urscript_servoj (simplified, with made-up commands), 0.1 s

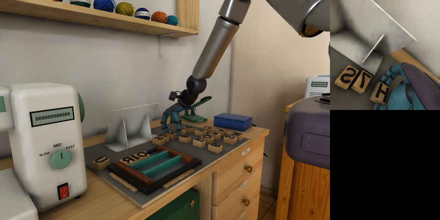R joints 21 54 10 96 -19 -6 3, 623 -90 797, 0 0 -100, 100 -1 0, 51, tips 15 14 125, 24 80 126, 7 80 126, -10 40 66, -21 39 59. Torso joints 685. Base. Camera 63 521 1062, 69 -70 -20, -72 -70 -1
servoj([0.3630, 0.9476, 0.1767, 1.6730, -0.3343, -0.1040, 0.0538])
rq_move(119)
set_thumb([0.015, 0.014, 0.125])
set_index([0.024, 0.080, 0.126])
set_middle([0.007, 0.080, 0.126])
set_ring([-0.010, 0.040, 0.066])
set_little([-0.021, 0.039, 0.059])
set_torso([0.685])
set_base([0.000, 0.000, 0.0000])

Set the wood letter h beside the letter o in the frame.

servoj([0.3613, 0.9516, 0.1734, 1.6732, -0.3336, -0.1103, 0.0533])
set_thumb([0.015, 0.013, 0.125])
